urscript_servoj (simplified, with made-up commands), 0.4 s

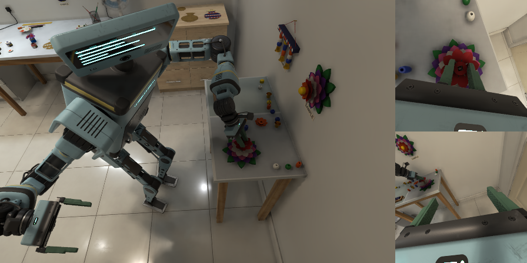R joints -19 21 96 132 -59 81 -33, 202 -501 259, 89 31 -34, 29 -95 -9, 110. L joints 120 24 -107 101 -122 64 78, 582 57 88, 51 -10 -85, -18 -98 1, 29. Torso joints 405. Base. Camera 606 -534 881, -24 58 -78, 94 33 -5
right: servoj([-0.3395, 0.3717, 1.6687, 2.3034, -1.0249, 1.4053, -0.5764])
right: rq_move(0)
left: servoj([2.0972, 0.4119, -1.8589, 1.7645, -2.1218, 1.1257, 1.3640])
left: rq_move(187)
set_torso([0.405])
set_base([0.000, 0.000, 0.0000])

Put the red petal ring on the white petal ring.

left: servoj([2.0518, 0.4074, -1.8739, 1.7509, -2.1778, 1.1023, 1.3850])
left: rq_move(192)
set_base([0.000, 0.000, 0.0002])
